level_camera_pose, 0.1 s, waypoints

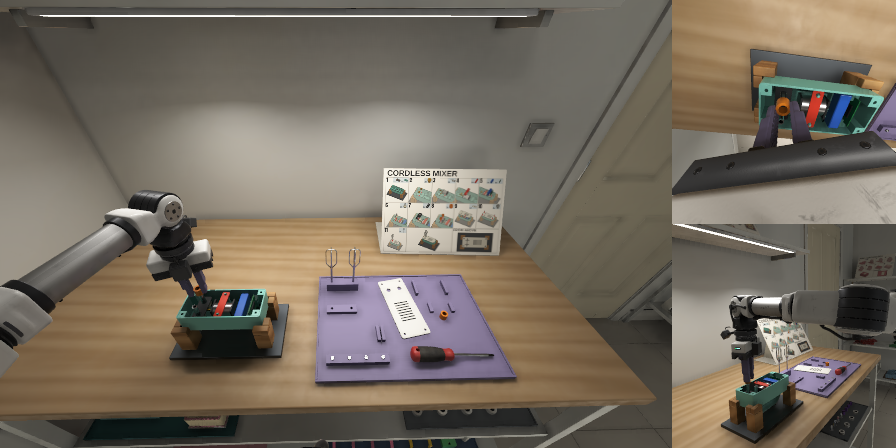R -327 480 388, 0 100 0, 93 0 36, 18. Base. Camera 637, 0 60 80, 100 0 0
R418620347500600500593500536018 B500500500

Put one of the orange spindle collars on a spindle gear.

R418621347500600500594500535000
